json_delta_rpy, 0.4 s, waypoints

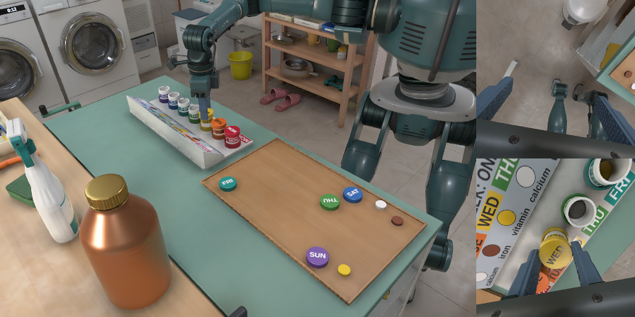R 302 -541 68, -1 -2 -100, -93 -38 1, 41. L 446 242 235, 0 0 -100, 0 -100 0, 110. Base. Camera 1046 -31 596, -69 -38 -62, -45 89 -5

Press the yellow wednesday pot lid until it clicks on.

{"right": {"position": {"x": 0.0, "y": 0.1, "z": -3.5}, "grip": 0.36}, "left": {"position": {"x": 0.0, "y": 0.0, "z": -0.1}}, "base": {"forward": -0.2, "left": 0.0, "turn_left": 0.0}}
